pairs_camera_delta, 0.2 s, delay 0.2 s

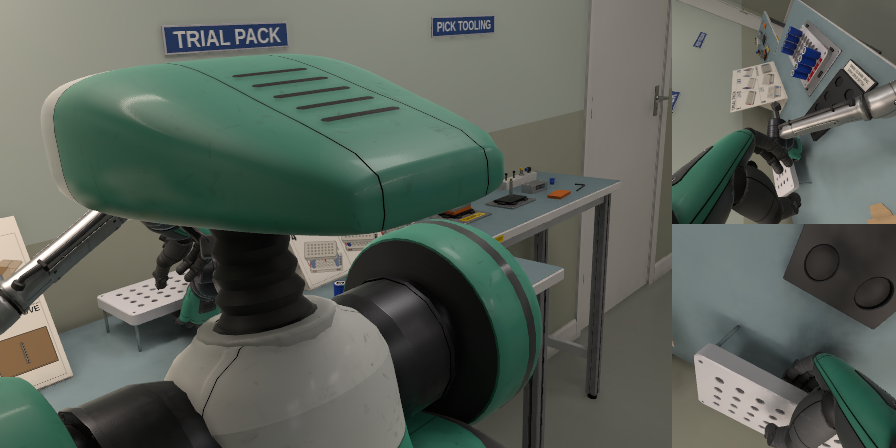R -283 135 1278, -53 -18 83, 6 96 25, 46, tips 15 16 124, 21 77 125, 4 77 126, -12 78 121, -28 80 110. L -234 75 935, -43 74 53, -54 26 -80, 32, tips 15 -24 124, 24 -71 126, 6 -70 125, -10 -41 66, -21 -39 60. Base. Camera 529, -6 -96 -27

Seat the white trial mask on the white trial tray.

R: position x=-2 y=+0 z=+4 rotation rx=+0.8 ry=-0.6 rz=+0.3 grip=-6 thumb thumb_x=+0 thumb_y=+5 thumb_z=+0 index index_x=+0 index_y=-5 index_z=+0 middle middle_x=+0 middle_y=-5 middle_z=+0 ring ring_x=+0 ring_y=-4 ring_z=+0 little little_x=+0 little_y=-2 little_z=+0 | L: position x=+0 y=+0 z=+0 grip=+1 thumb thumb_x=+0 thumb_y=+0 thumb_z=+0 index index_x=+0 index_y=+0 index_z=+0 middle middle_x=+0 middle_y=+0 middle_z=+0 little little_x=+0 little_y=+0 little_z=+0
